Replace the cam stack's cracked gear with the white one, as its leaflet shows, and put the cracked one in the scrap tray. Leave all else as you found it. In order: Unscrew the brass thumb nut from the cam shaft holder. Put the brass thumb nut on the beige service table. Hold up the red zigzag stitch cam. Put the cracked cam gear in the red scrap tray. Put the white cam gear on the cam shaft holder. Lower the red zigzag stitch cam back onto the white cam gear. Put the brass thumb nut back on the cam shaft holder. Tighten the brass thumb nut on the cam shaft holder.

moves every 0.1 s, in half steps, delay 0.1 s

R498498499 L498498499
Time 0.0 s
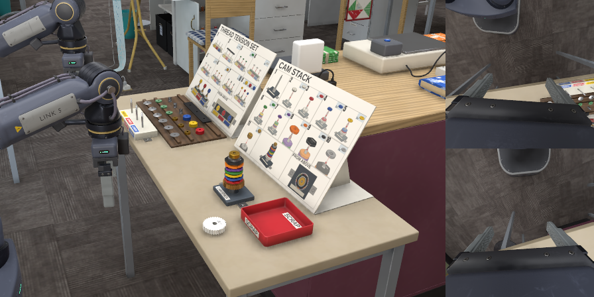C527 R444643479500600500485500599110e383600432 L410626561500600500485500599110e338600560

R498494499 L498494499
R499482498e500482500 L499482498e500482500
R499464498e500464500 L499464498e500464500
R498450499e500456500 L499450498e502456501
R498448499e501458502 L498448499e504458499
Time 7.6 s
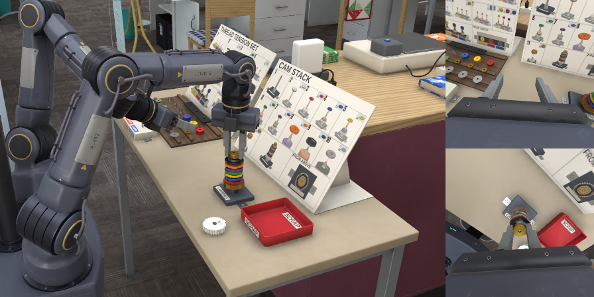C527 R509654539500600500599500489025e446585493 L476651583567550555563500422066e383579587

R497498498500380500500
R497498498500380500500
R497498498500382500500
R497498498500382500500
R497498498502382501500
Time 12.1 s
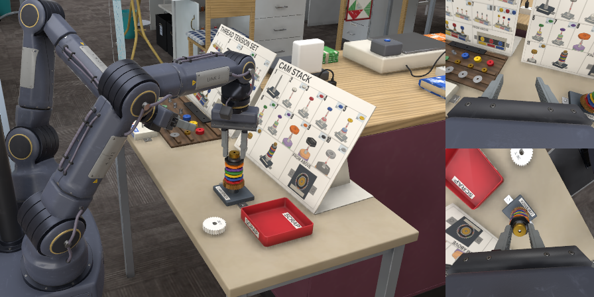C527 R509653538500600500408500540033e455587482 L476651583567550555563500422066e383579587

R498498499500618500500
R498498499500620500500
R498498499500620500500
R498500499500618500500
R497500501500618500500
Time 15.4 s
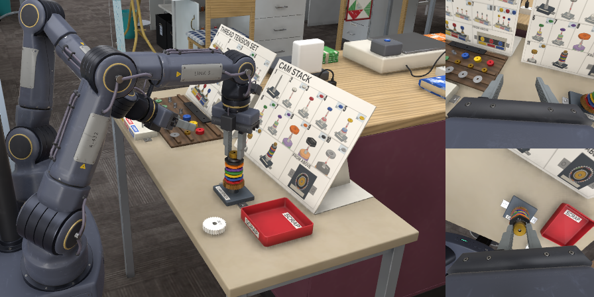C527 R509653538500600500595500468025e445584494 L476651583567550555563500422066e383579587

R498498496500382500500
R497498498500378500500
R497498498500380500500
R497498498500380500500
R497496498500380500500
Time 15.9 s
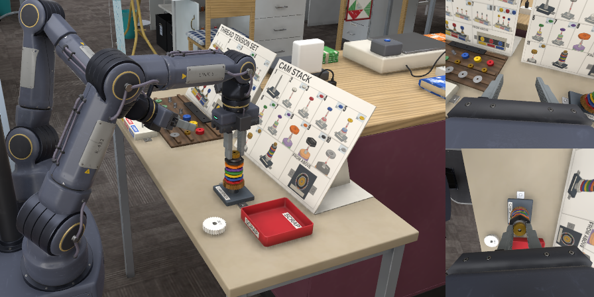C527 R510653538500600500572500570025e449585488 L476651583567550555563500422066e383579587

R497496498500378500500
R497496498500380500500 L498498499
R497496498500380500500
R497496498500378500500
R497496498500380500500
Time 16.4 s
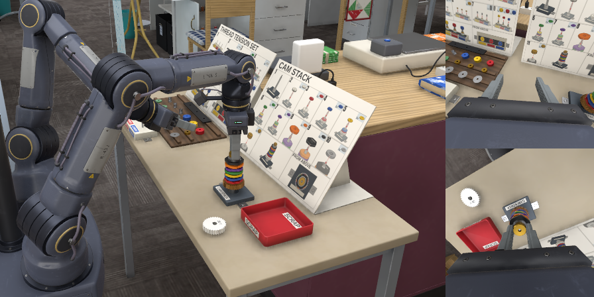C527 R510653538500600500469500595025e453586484 L476651583567550555563500422066e383579587

R497496498500380500500
R497496498500380500500
R497496498500380500500
R497496498500378500500
R497496498500380500500
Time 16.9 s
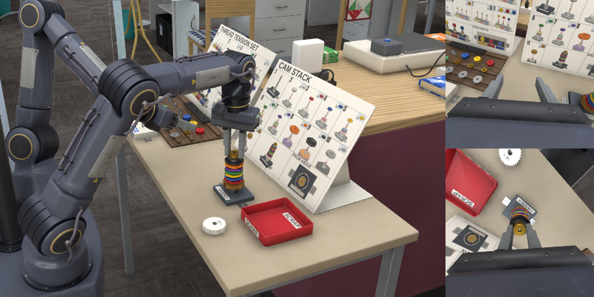C527 R509653539500600501401500514025e457588480 L476651583567550555563500422066e383579587

R498496496500380500500
R498496496500380500500
R498496496500382500500
R498496496500380500500
R498496496500380500500
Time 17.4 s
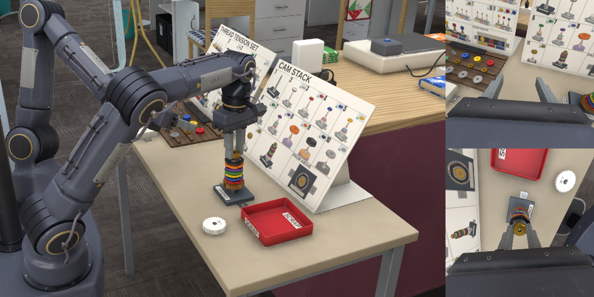C527 R509653538500600500443500418025e461591476 L476651583567550555563500422066e383579587

R498496496501380498500
R498496496501378498500
R498496496500382500500
R498496496500396500500
R498498496500414500510
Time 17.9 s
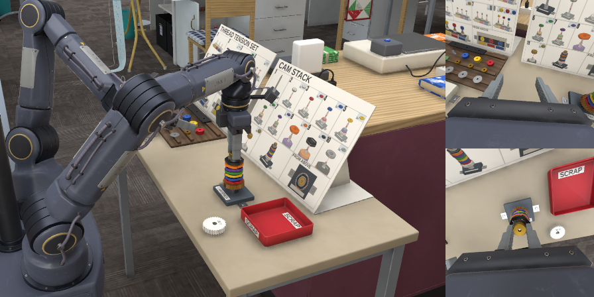C527 R509653538500600500547500411025e465594473 L476651583567550555563500422066e383579587

R498498496500450500508
R498498496500480500500
hold
hold
R497498501
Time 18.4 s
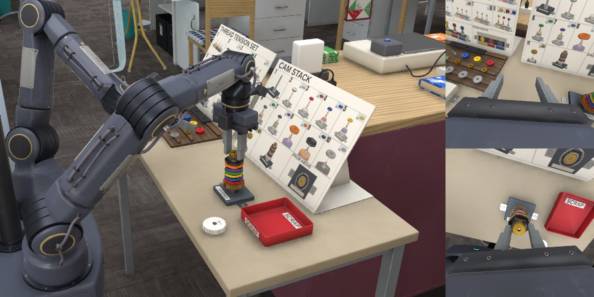C527 R509653538500600500571500430033e466594472 L476651583567550555563500422066e383579587

R497498501500506500500
R497498501500534500500
R499498502500568500500
R499498502500596500500
R498498499500610500500
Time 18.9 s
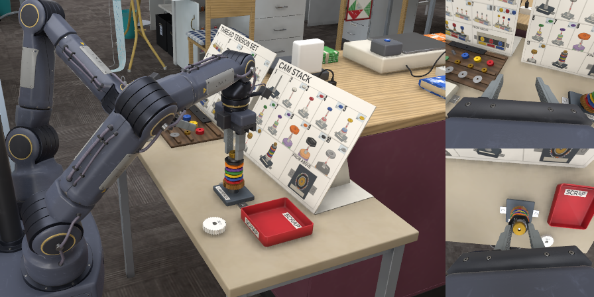C527 R509653538500600500543500410033e464593474 L476651583567550555563500422066e383579587

R498498499500616500500
R498498499500622500500
R498498499500618500500
R498498499500620500500
R498500499500618500500
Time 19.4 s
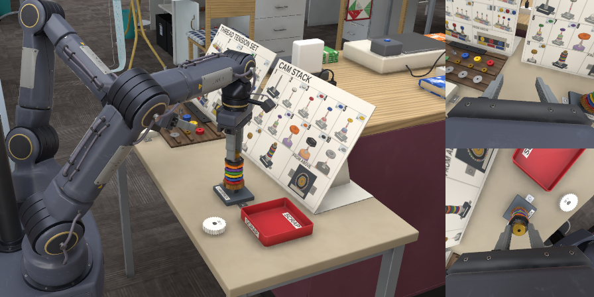C527 R509653538500600500440500420033e460590477 L476651583567550555563500422066e383579587

R498498499500618500500
R497498501500618500500
R498498499500620500500
R498498499500618500500
R498498499500618500500
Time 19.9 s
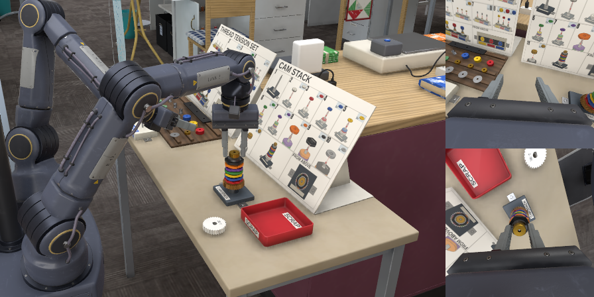C527 R509653538500600500402500519033e456588481 L476651583567550555563500422066e383579587

R497498501500618500500
R498498499500620500500
R498500499500618500500
R498500499500618500500
R498498499500618500500
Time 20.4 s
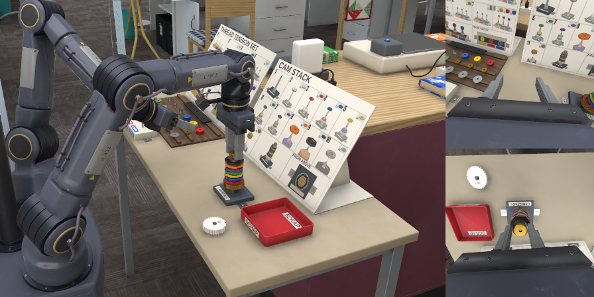C527 R509653538500600500473500596033e452586485 L476651583567550555563500422066e383579587

R498498499502620501500
R497498501502618501500
R498500499500618500500
R498498499500618500500
R498498499500618500500
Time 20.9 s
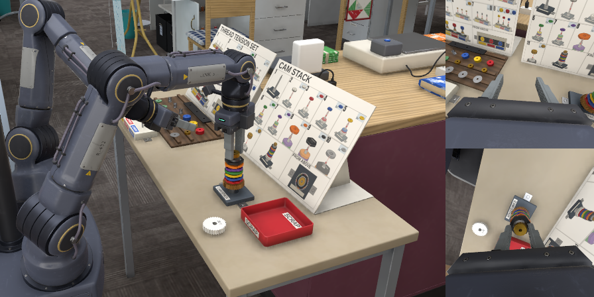C527 R509653538500600500574500567033e448585489 L476651583567550555563500422066e383579587

R498498499500618500500
R498498499500620500500
R498498499500616500500
R498500499500616500500
R498500499500606500500
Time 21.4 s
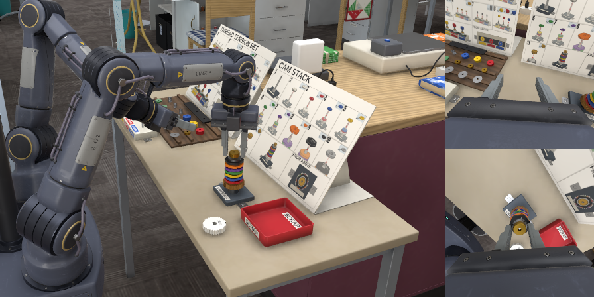C527 R509653538500600500594500465033e444584495 L476651583567550555563500422066e383579587

R498498499500586500467
R497498501500550500500
R498498499500516500500
hold
hold
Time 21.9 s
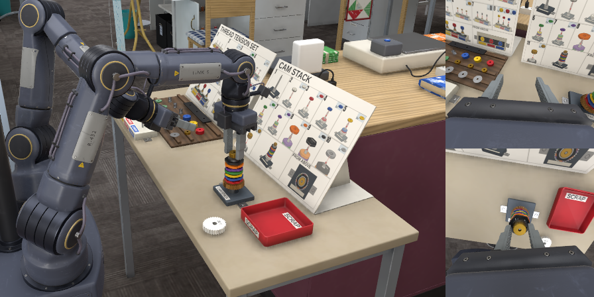C527 R509653538500600500564501423028e443585498 L476651583567550555563500422066e383579587

hold
hold
hold
R499498497500466500500
R498498496500428500500
R498500496500404500500
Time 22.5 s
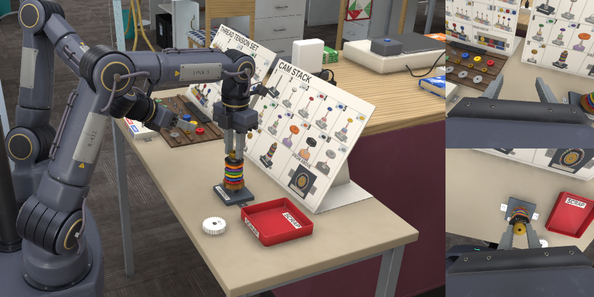C527 R509653538500600500581501442025e444584496 L476651583567550555563500422066e383579587

R498500496500390500500
R499498497500380500500
R499498497500380500500
R498498499501380498500
R498498499501380498500
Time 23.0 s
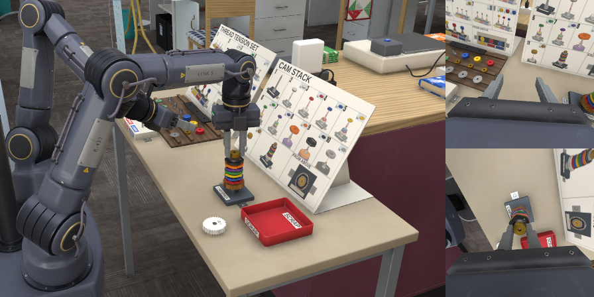C527 R510653538500600500590500544025e448585490 L476651583567550555563500422066e383579587

R498498499500384500500
R498498499500382500500
R498498499500382500500
R497498498500380500500
R497498498500382500500
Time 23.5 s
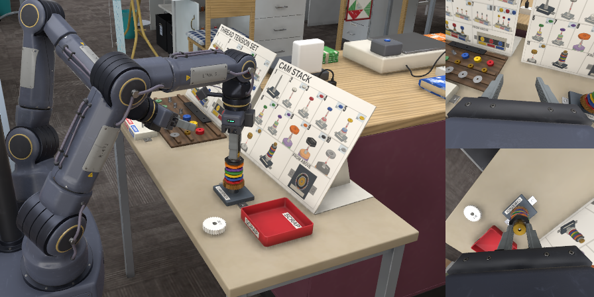C527 R510653538500600500501500600025e452586486 L476651583567550555563500422066e383579587

R497498498500382500500
R497498498500378500500
R497498498500382500500
R497498498500382500500
R495498497500380500500
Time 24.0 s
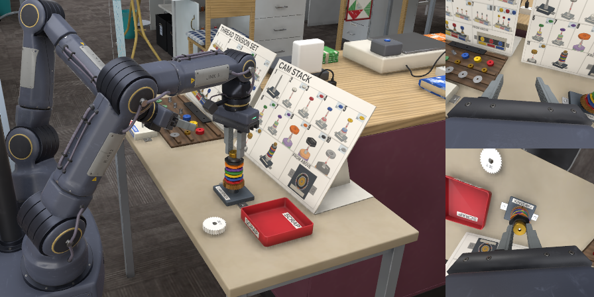C527 R510653539500600500411500546025e456588481 L476651583567550555563500422066e383579587

R495498497500380500500
R495498497500380500500
R495498497500382500500
R495498497500382500500
R496498495498380499500
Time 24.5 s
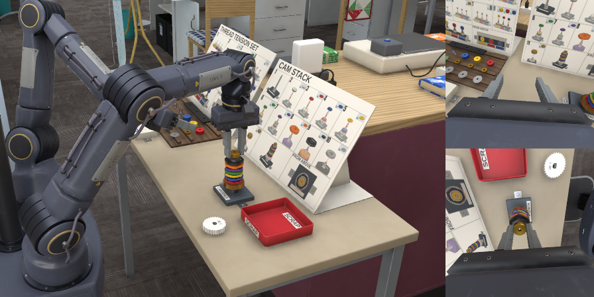C527 R509652539500600501420500440025e460590477 L476651583567550555563500422066e383579587

R496498495498382499500
R496498495500382500500
R496498495500382500500
R498498496500380500500
R498498496500384500500
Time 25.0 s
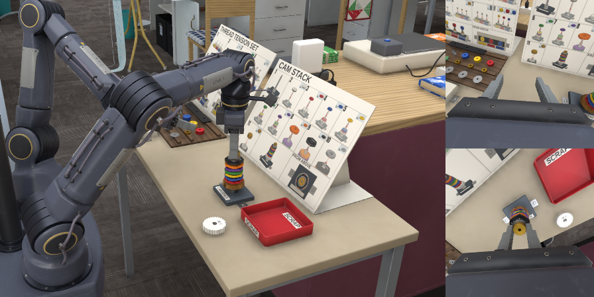C527 R509652538500600500517500402025e463592474 L476651583567550555563500422066e383579587

R498498496500396500500
R498498496500414500510
R498498496500452500508
hold
R497500498500498500500
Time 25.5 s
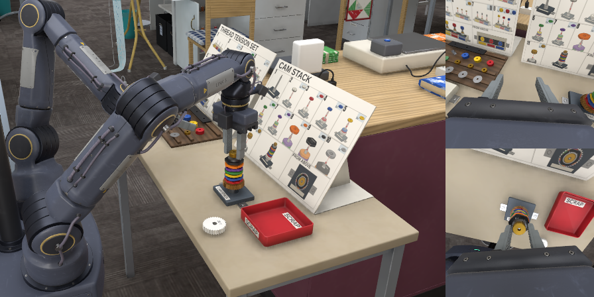C527 R509652538500600500571500430035e466594472 L476651583567550555563500422066e383579587

R497500501500506500500
R499500502500534500500
R499498502500568500500
R499498502500594500500
R499498502500610500500
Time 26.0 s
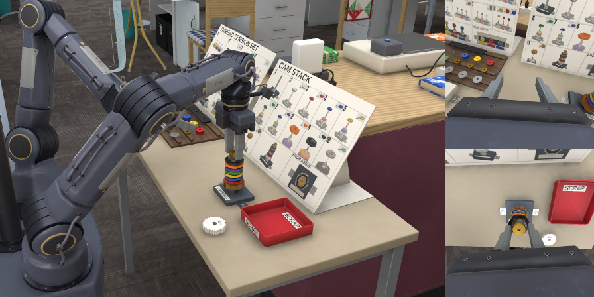C527 R509652538500600500534500406033e464593474 L476651583567550555563500422066e383579587

R498498499500618500500
R498498499500620500500
R498498499500616500500
R498500499500620500500
R498500499500618500500
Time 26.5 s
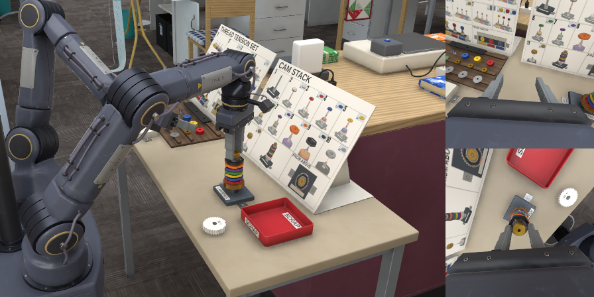C527 R509652538500600500432500427033e460590477 L476651583567550555563500422066e383579587

R497498501500620500500
R497498501500618500500
R498498499500618500500
R498500499500620500500
R498498499500620500500
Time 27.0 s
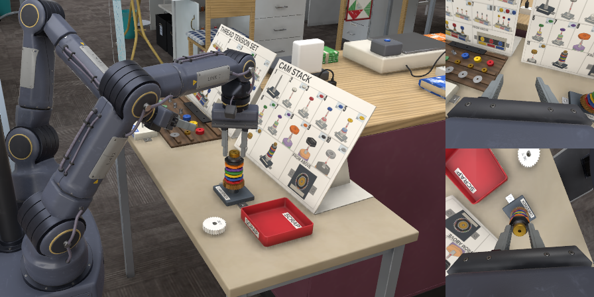C527 R509653538500600500404500529033e456588481 L476651583567550555563500422066e383579587

R498498499500620500500
R498498499500618500500
R498500499500618500500
R498500499500620500500
R497498501500620500500
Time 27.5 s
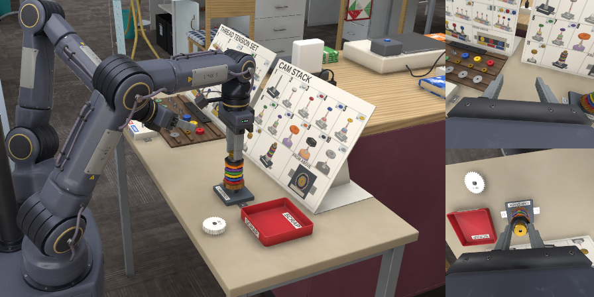C527 R509653538500600500483500599033e452586485 L476651583567550555563500422066e383579587

R497498501500618500500
R498498499500620500500
R498500499500620500500
R498500499500620500500
R498498499500618500500
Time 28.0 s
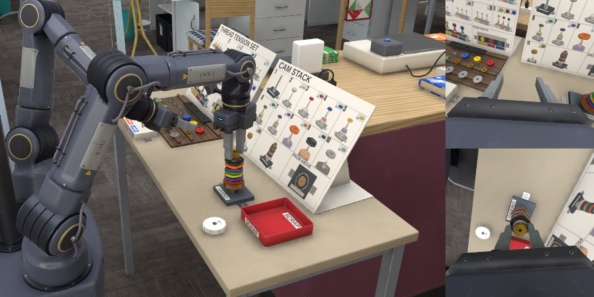C527 R509653538500600500581500558033e448585490 L476651583567550555563500422066e383579587

R498498499500616500500
R498498499500616500500
R498500499500618500500
R498500499500618500500
R498498499498604499500
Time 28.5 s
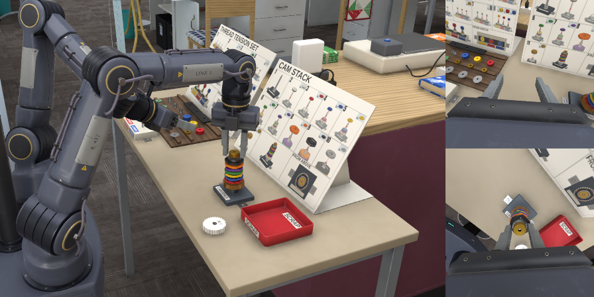C527 R509653538499600500589501455033e444585495 L476651583567550555563500422066e383579587

R498498499498586499466
R497498501501550498500
R498498499501518498500
R498498499
hold
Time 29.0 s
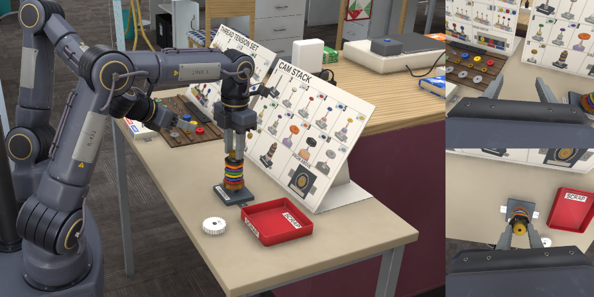C527 R509653538500600500563500423026e442584498 L476651583567550555563500422066e383579587

hold
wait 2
R498500496500466500500
R498500496500428500500
R498500496500402500500
R498500496500388500500
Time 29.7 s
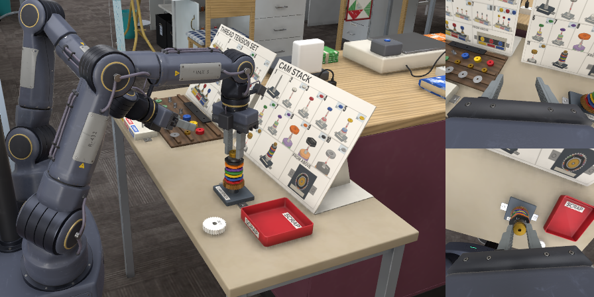C527 R509653538500600500586500448026e444584495 L476651583567550555563500422066e383579587

R498500496500380500500
R499500497500380500500
R499500497500380500500
R499500497498382499500
R498500499498380499500
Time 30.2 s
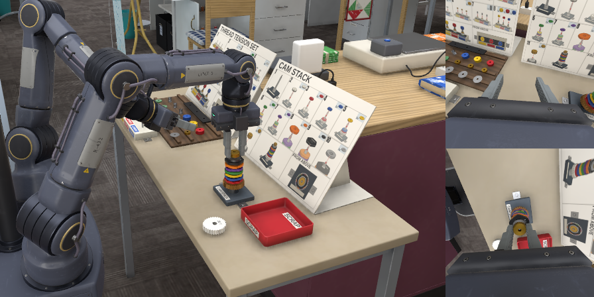C527 R510653538500600501585500553026e449585489 L476651583567550555563500422066e383579587

R498500499500380500500
R498500499500380500500
R497500498500382500500
R497500498500382500500
R497500498500380500500
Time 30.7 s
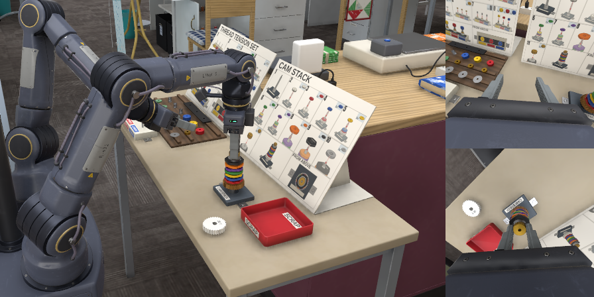C527 R510653538500600500490500600026e453586485 L476651583567550555563500422066e383579587

R497500498500382500500
R497500498500380500500
R497500498500382500500
R497500498500382500500
R495500497500380500500
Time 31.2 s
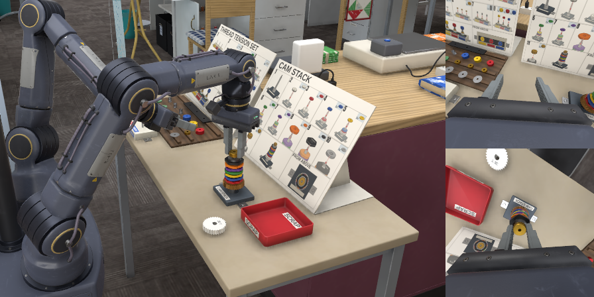C527 R510652539500600500407500536026e457588481 L476651583567550555563500422066e383579587

R495500497500380500500
R495500497500382500500
R495500497500380500500
R495500497500382500500
R496500495500380500500
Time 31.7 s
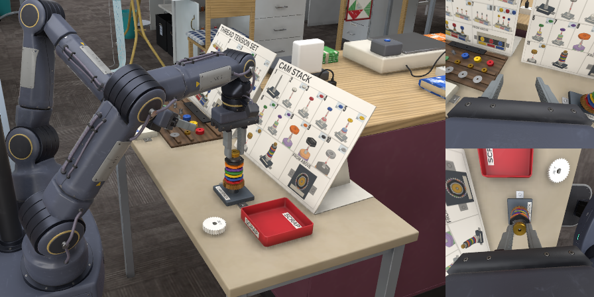C527 R509652539500600500427500432026e460590477 L476651583567550555563500422066e383579587

R496500495500382500500
R496500495500380500500
R496500495500380500500
R498498496500384500500
R498498496500398500500
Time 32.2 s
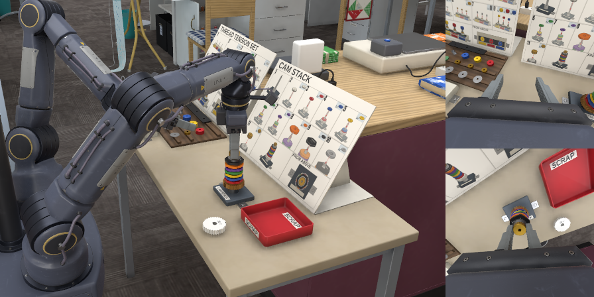C527 R509652538500600500528500404026e464593474 L476651583567550555563500422066e383579587

R498496496500414500500
R498492496500450500500
hold
R497496498500498500500
R497496498
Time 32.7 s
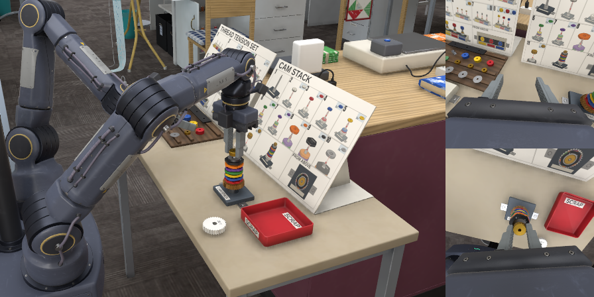C527 R509652538500600500571500430026e466594472 L476651583567550555563500422066e383579587

hold
hold
R497492498 L503502488500502500500
R497486498 L508506475500504500500
R498478496 L518510455500506500500
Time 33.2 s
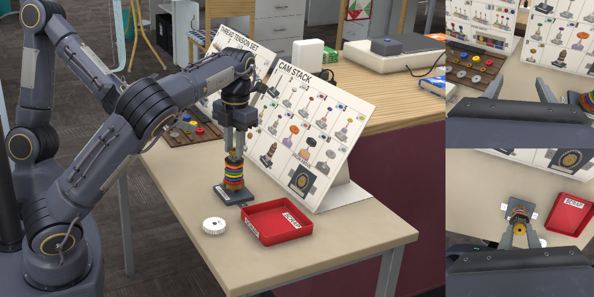C527 R509650538500600500572500430026e465594472 L477652581568550554562500422066e385579587

R499474495500504500500 L527516437500510500500
R501484479500514500500 L535520423500512500500
R500500458500524500500 L537522415500514500500
R501522433500538500500 L539524409500514500500
R502542415500550500500 L537524408500514500500
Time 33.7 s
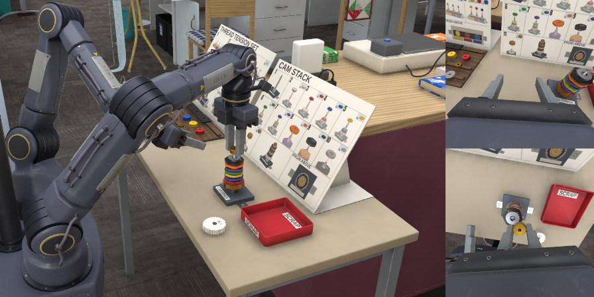C527 R510649529500600500558500419026e462591467 L487658560573550546553500415066e401581578

R504552404500556500500 L538522411501514498500
R504556400500560500500 L537522412499514497500
R503556402500558500500 L534520420498512499500
R503558399500558500500 L529518429500512500500
R503558399500558500500 L519514449500510500500
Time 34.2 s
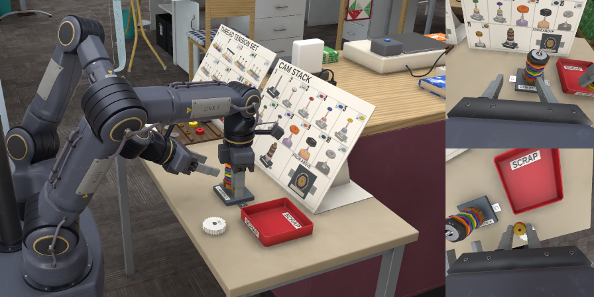C527 R511665503500600501508501400026e452587454 L497664538578550538543500410066e414586566

R503556406500556500500 L511508470
R502550427498546499500 L504502486
R502546443497534501500 L500500496500502500500
R499536467500520500500
R498528487500508500500 L498498503
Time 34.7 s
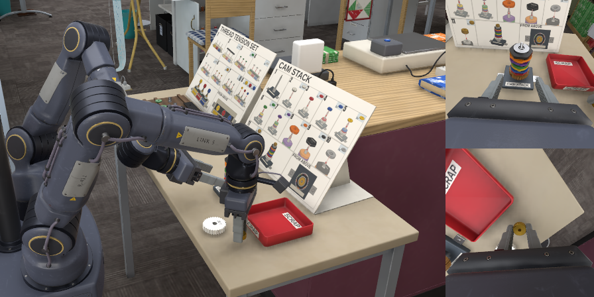C527 R512679484500600501471500404026e450587450 L499665533579550535541500409066e417588563

R498518496
R497510501500500500520
hold
hold
hold
